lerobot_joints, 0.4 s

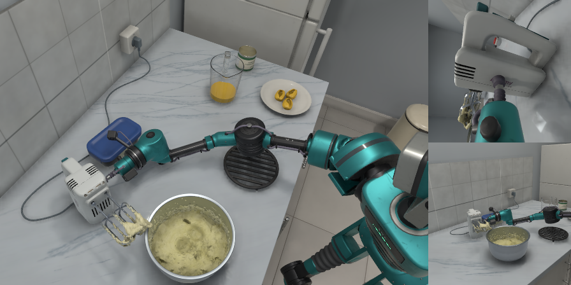R joints 94 49 -80 43 8 31 -52, 708 -397 90, 91 41 -10, 15 -54 -83, 0. Torso joints 399. Camera 676 140 892, -30 -56 -77, -93 36 10
{"j1.pos": 94.3, "j2.pos": 48.8, "j3.pos": -80.4, "j4.pos": 43.1, "j5.pos": 8.2, "j6.pos": 31.3, "j7.pos": -52.2, "grip.pos": 0, "t1.pos": 399.4}

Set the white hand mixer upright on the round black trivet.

{"j1.pos": 95.0, "j2.pos": 52.0, "j3.pos": -80.3, "j4.pos": 52.9, "j5.pos": 4.9, "j6.pos": 19.5, "j7.pos": -47.8, "grip.pos": 0, "t1.pos": 399.6}
